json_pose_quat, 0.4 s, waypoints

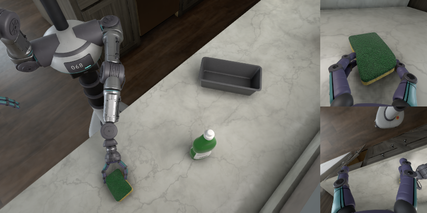R 291 -263 1154, 0 0 -100, 0 100 0, 83, tips 0 -50 96, 8 49 97, -8 49 97. L 585 -44 936, 87 -26 -42, -28 -96 1, 61, tips 0 39 96, 8 -33 97, -8 -33 97. Camera 779 56 1710, -43 20 -88, 45 89 -2
{"right": {"position": [0.291, -0.263, 1.154], "rotation": [0.001, -0.001, 1.000, 0.000], "gripper": 0.083, "thumb": [0.000, -0.050, 0.096], "index": [0.008, 0.049, 0.097], "middle": [-0.008, 0.049, 0.097]}, "left": {"position": [0.585, -0.044, 0.936], "rotation": [0.079, 0.835, -0.119, 0.531], "gripper": 0.061, "thumb": [0.000, 0.039, 0.096], "index": [0.008, -0.033, 0.097], "middle": [-0.008, -0.033, 0.097]}}

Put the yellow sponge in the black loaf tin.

{"left": {"position": [0.582, -0.038, 0.960], "rotation": [0.075, 0.837, -0.116, 0.529], "gripper": 0.041, "thumb": [0.000, 0.031, 0.096], "index": [0.008, -0.026, 0.097], "middle": [-0.008, -0.026, 0.097]}}
